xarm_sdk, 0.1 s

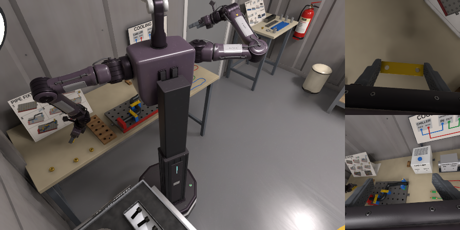R 372 -379 568, 62 61 -50, 51 -79 -33, 110. L 250 538 67, 23 52 -82, 92 -40 0, 79. Base. Camera -818 340 1126, 64 -31 -70, -42 -91 0
right.set_servo_cartesian([372.5, -378.8, 567.7, -146.4, -53.3, 4.7])
right.set_gripper_position(850)
left.set_servo_cartesian([250.0, 538.3, 67.3, 179.8, -34.7, 66.5])
left.set_gripper_position(609)
base.move(0.0, 0.0, 0.0)

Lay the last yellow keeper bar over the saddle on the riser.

right.set_servo_cartesian([374.5, -379.1, 567.0, -146.3, -53.3, 4.7])
left.set_servo_cartesian([278.5, 504.6, 81.8, 179.5, -35.1, 57.6])
left.set_gripper_position(532)
